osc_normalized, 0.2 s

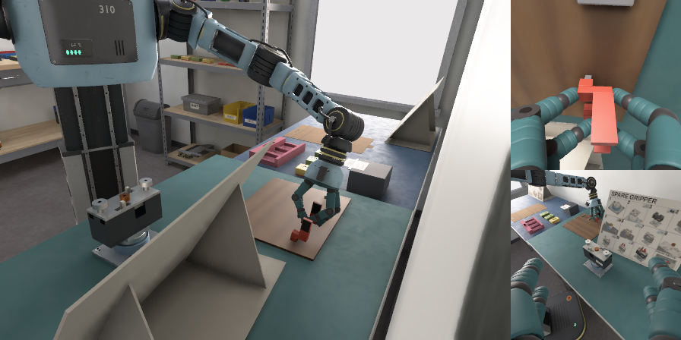R 325 -301 352, 30 83 -48, 93 -37 -6, 112, tips 19 -66 131, 19 66 131, -19 66 131, -19 -66 131. L 577 314 45, 7 -39 -92, 88 46 -12, 30, tips 19 22 131, 19 -24 131, -19 -7 126, -19 7 126. Base. Camera 1032 -160 460, -74 52 -42, 56 83 4

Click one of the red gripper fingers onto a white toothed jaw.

[0.000, 0.000, 0.000, 0.000, 0.000, 0.000, -1.00, 0.000, 0.000, 0.000, 0.000, 0.000, 0.000, 0.000, 0.000, 0.000, 0.000, 0.000, 0.000, -0.037, -0.033, 0.208, 0.047, -0.022, 0.001, 0.73, 0.000, 0.000, 0.000, 0.000, 0.000, 0.000, 0.000, 0.000, 0.000, 0.000, 0.000, 0.000, 0.000, 0.000, 0.000]
